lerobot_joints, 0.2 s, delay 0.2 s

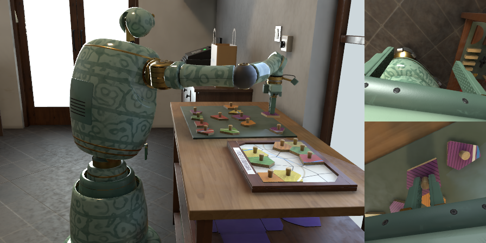R joints 114 69 -91 83 131 -117 101, 547 -482 880, 0 0 -100, -74 -67 0, 14. L joints 0 -1 3 104 34 -107 71, 348 255 491, -1 0 -100, 65 -76 0, 110. Torso joints 171. Base. Camera -758 -1239 1243, 68 68 -28, 71 -70 2
{"right_j1.pos": 113.5, "right_j2.pos": 69.5, "right_j3.pos": -91.2, "right_j4.pos": 83.4, "right_j5.pos": 130.8, "right_j6.pos": -116.6, "right_j7.pos": 100.9, "right_grip.pos": 13, "left_j1.pos": 0.4, "left_j2.pos": -0.8, "left_j3.pos": 3.3, "left_j4.pos": 104.5, "left_j5.pos": 34.4, "left_j6.pos": -107.0, "left_j7.pos": 70.9, "left_grip.pos": 100, "t1.pos": 171.1, "forward.pos": 0.0, "left.pos": 0.0, "turn_left.pos": 0.0}

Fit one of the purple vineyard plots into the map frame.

{"right_j1.pos": 114.0, "right_j2.pos": 84.8, "right_j3.pos": -88.1, "right_j4.pos": 92.6, "right_j5.pos": 133.4, "right_j6.pos": -122.6, "right_j7.pos": 83.7, "right_grip.pos": 0, "left_j1.pos": 0.4, "left_j2.pos": -0.8, "left_j3.pos": 3.3, "left_j4.pos": 104.5, "left_j5.pos": 34.4, "left_j6.pos": -107.0, "left_j7.pos": 70.9, "left_grip.pos": 100, "t1.pos": 171.1, "forward.pos": 0.1, "left.pos": 0.1, "turn_left.pos": 0.0}
